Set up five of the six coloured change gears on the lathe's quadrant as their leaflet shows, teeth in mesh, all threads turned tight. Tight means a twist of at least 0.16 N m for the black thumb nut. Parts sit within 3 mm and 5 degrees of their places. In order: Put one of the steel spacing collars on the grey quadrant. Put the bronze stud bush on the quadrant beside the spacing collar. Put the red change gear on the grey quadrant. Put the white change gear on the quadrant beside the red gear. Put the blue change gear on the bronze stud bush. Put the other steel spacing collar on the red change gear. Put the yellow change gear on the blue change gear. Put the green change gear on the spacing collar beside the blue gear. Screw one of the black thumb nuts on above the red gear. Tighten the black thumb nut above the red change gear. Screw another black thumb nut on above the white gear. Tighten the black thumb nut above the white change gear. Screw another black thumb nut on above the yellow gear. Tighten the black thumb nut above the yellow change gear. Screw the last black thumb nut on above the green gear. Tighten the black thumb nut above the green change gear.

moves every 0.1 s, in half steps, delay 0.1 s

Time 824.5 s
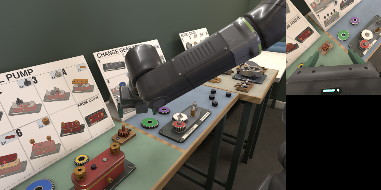C525 R492582386491583554599500516096e573483337

R403500431501490501500
R403500431501490501500
R406506431501492501500
R407514432501492501500
R409526433501490501500
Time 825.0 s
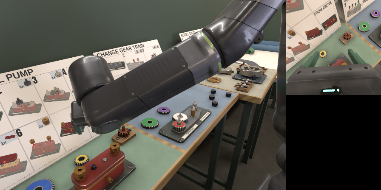C525 R465583367486582555597500524096e555489331

R410536435501490501500
R412544436501492501500
R416546437501492501500
R425542443501492501500
R435536452501492501500
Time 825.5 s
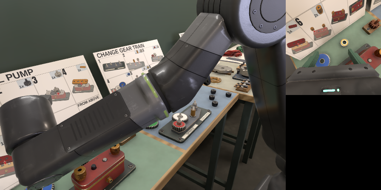C525 R441594349482581555595500532096e534502322

R454524467
R473514480501496501500
R490504490
hold
hold
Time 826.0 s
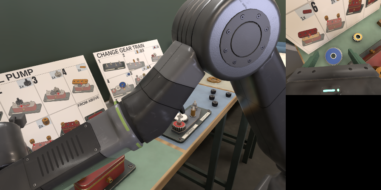C525 R431599342479580556594500535096e525511317

hold
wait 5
R503504500500502500500
R503514500500506500500
R501526499500508500500
R500534497500508500500
